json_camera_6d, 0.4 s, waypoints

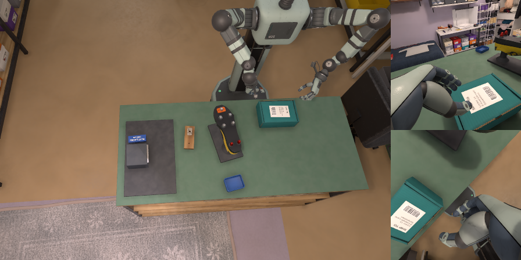R 348 -203 1483, 82 18 55, -57 9 82, 25, tips 12 14 104, 13 65 105, 5 36 62, -9 34 55. L 588 -202 1514, -70 32 64, -6 -92 39, 34, tips 12 -16 104, 17 -62 106, 3 -62 106, -11 -63 102. Base. Camera 1492, 5 -38 -92
{"right": {"position": [0.348, -0.203, 1.483], "rotation": [-0.099, 0.979, -0.177, -0.567, 0.091, 0.819], "gripper": 0.025, "thumb": [0.012, 0.014, 0.104], "index": [0.013, 0.065, 0.105], "middle": [0.005, 0.036, 0.062], "ring": [-0.009, 0.034, 0.055]}, "left": {"position": [0.588, -0.202, 1.514], "rotation": [-0.712, -0.234, -0.662, -0.061, -0.919, 0.390], "gripper": 0.034, "thumb": [0.012, -0.016, 0.104], "index": [0.017, -0.062, 0.106], "middle": [0.003, -0.062, 0.106], "ring": [-0.011, -0.063, 0.102]}, "base": [0.000, 0.000, 0.000]}

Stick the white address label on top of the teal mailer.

{"right": {"position": [0.348, -0.202, 1.483], "rotation": [-0.098, 0.979, -0.176, -0.568, 0.090, 0.818], "gripper": 0.025, "thumb": [0.013, 0.013, 0.104], "index": [0.012, 0.066, 0.105], "middle": [0.005, 0.037, 0.062], "ring": [-0.009, 0.034, 0.055]}, "left": {"position": [0.594, -0.204, 1.512], "rotation": [-0.714, -0.233, -0.660, -0.060, -0.919, 0.389], "gripper": 0.034, "thumb": [0.013, -0.016, 0.105], "index": [0.017, -0.062, 0.106], "middle": [0.003, -0.062, 0.106], "ring": [-0.010, -0.063, 0.102]}, "base": [0.000, 0.000, 0.000]}
